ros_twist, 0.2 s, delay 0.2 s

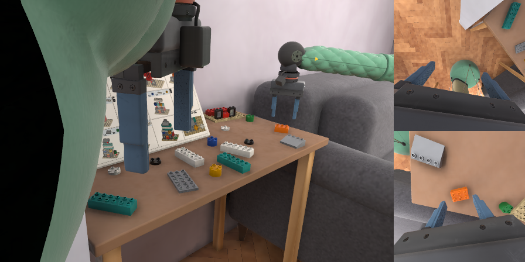R 642 -368 805, 0 0 -100, 93 37 0, 62. L 406 433 995, 0 0 -100, 41 -91 0, 110. Base. Camera 177 645 1113, 62 -71 -34, -75 -66 3

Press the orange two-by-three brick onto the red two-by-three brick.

right_twist: {linear: {x: 0.003, y: -0.002, z: -0.108}, angular: {x: 0.00, y: 0.00, z: 0.00}}
right_gripper: {position: 0.062}
left_twist: {linear: {x: 0.002, y: -0.001, z: 0.000}, angular: {x: 0.00, y: 0.00, z: 0.00}}
left_gripper: {position: 0.110}
cmd_vel: {linear: {x: 0.000, y: 0.000}, angular: {z: 0.00}}
